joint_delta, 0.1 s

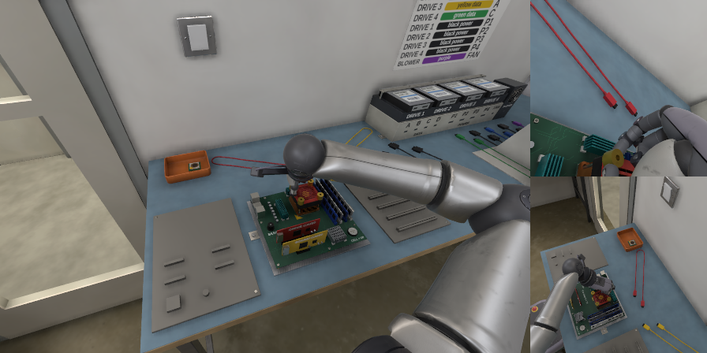R joints 148 78 40 123 67 85 -98, 451 -316 57, -1 0 -100, 76 -65 -1, 4, tips 14 26 90, 16 48 91, 6 37 55, -8 34 50. Torso joints 652. Base. Head -30 42. Camera 122 -44 476, 64 -37 -67, -50 -87 0

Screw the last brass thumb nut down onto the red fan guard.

R434345515426596626847496t502508497i501493496m500500499r500500499 B500500500 E499500
